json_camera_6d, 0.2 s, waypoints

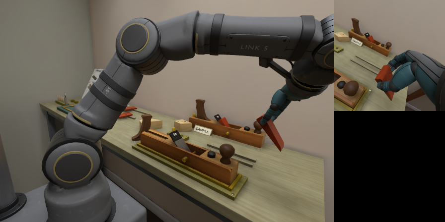R 250 19 436, -34 79 51, 66 -18 73, 38, tips 13 12 104, 17 63 105, 3 62 105. Base. Camera 335, 3 -96 -27
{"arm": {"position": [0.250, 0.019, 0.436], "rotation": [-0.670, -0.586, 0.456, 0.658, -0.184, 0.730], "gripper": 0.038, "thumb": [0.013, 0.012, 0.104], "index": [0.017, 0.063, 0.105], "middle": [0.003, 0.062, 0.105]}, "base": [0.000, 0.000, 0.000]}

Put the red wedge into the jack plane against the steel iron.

{"arm": {"position": [0.250, 0.018, 0.436], "rotation": [-0.671, -0.584, 0.457, 0.658, -0.185, 0.730], "gripper": 0.023, "thumb": [0.014, 0.031, 0.101], "index": [0.017, 0.051, 0.103], "middle": [0.004, 0.055, 0.103]}, "base": [-0.006, 0.050, -0.002]}
